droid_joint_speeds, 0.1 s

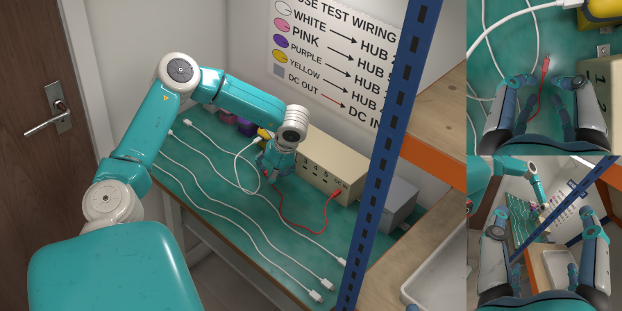R joints 41 64 16 128 126 -62 87, 338 -195 380, 20 97 -15, 97 -21 -9, 126, tips 0 -73 123, 72 0 123, 0 72 123, -72 0 123. L joints 105 75 -116 93 -84 76 91, 483 468 41, -6 30 -95, 55 81 22, 35, tips 0 24 123, 24 0 123, 0 -24 123, -25 0 123. Torso joints 332. Base. Camera 31 -413 1011, 26 68 -68, 93 -37 0

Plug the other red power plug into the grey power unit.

[0.01, 0.00, -0.01, 0.00, 0.00, 0.01, 0.01, 0.00, 0.000, 0.000, 0.000, 0.000, 0.000, 0.000, 0.000, 0.000, 0.000, 0.000, 0.000, 0.000, -0.11, 0.10, 0.01, -0.03, -0.03, -0.13, -0.40, 0.72, 0.000, 0.000, 0.000, 0.000, 0.000, 0.000, 0.000, 0.000, 0.000, 0.000, 0.000, 0.000, 0.000, 0.000, 0.000, 0.00]
